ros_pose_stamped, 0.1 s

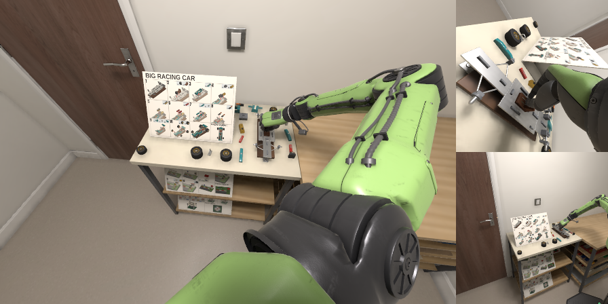R 450 -543 73, 32 -26 -91, 68 73 3, 0, tips 17 40 124, 16 57 126, 7 43 74, -10 40 66. Base. Head -38 52. Camera 108 -47 634, 49 -38 -79, -61 -79 0
pose: {position: {x: 0.4495, y: -0.5426, z: 0.0726}, orientation: {x: 0.360, y: 0.908, z: -0.062, w: 0.202}}
gripper: {position: 0.0000}
thumb: {thumb_x: 0.0168, thumb_y: 0.0403, thumb_z: 0.1239}
index: {index_x: 0.0159, index_y: 0.0568, index_z: 0.1257}
middle: {middle_x: 0.0066, middle_y: 0.0433, middle_z: 0.0737}
ring: {ring_x: -0.0100, ring_y: 0.0403, ring_z: 0.0658}
base: {forward: 0.0000, left: 0.0000, turn_left: 0.000}
head: {pan: -0.662, tilt: 0.909}

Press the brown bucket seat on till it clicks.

pose: {position: {x: 0.4491, y: -0.5431, z: 0.0991}, orientation: {x: 0.359, y: 0.909, z: -0.059, w: 0.204}}
thumb: {thumb_x: 0.0135, thumb_y: 0.0433, thumb_z: 0.1229}
index: {index_x: 0.0157, index_y: 0.0576, index_z: 0.1256}
middle: {middle_x: 0.0066, middle_y: 0.0435, middle_z: 0.0737}
ring: {ring_x: -0.0100, ring_y: 0.0404, ring_z: 0.0656}
base: {forward: 0.0002, left: 0.0000, turn_left: 0.001}
